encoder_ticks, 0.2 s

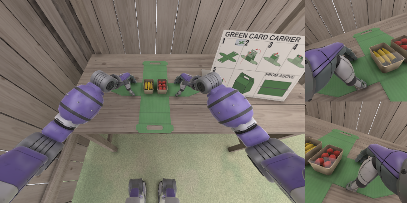R joints 47 31 -29 98 30 -57 39, 565 -139 817, 7 34 -94, 100 -4 7, 76, tips 16 2 124, 21 88 126, 4 97 126, -12 96 121. L joints 50 30 -34 96 30 -57 41, 569 111 817, 6 -34 -94, -100 0 -6, 76, tips 17 -2 125, 21 -90 126, 4 -97 125, -12 -96 121. Torso joints 437. Base. Head 0 57. Camera 154 0 1306, 55 0 -84, 0 -100 0
2580,2397,1721,3160,2390,1398,2492,76,16,2,124,21,88,126,4,97,126,-12,96,121,2620,2385,1664,3141,2389,1404,2511,76,17,-2,125,21,-90,126,4,-97,125,-12,-96,121,437,0,0,2048,2048,2696

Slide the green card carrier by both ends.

2502,2421,1735,3263,2350,1379,2537,61,15,9,125,21,89,126,4,92,125,-12,94,122,2535,2423,1682,3248,2350,1392,2556,61,16,-8,125,21,-90,126,4,-93,125,-13,-93,122,436,0,0,2048,2048,2696
